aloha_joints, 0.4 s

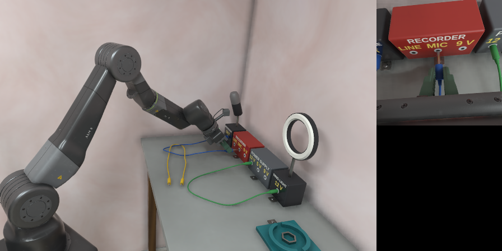R joints 10 47 76 -47 27 66, 738 -238 864, 50 -42 -75, -64 -77 1, 14. Torso joints 325. Base. Camera -183 -654 1373, 77 52 -39, 58 -81 6
[0.172, 0.824, 1.332, -0.817, 0.471, 1.159, 0.12, 0.325, 0.000, 0.000, 0.000]

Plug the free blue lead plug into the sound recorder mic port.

[0.180, 0.842, 1.290, -0.782, 0.483, 1.115, 0.00, 0.325, 0.000, 0.000, 0.000]
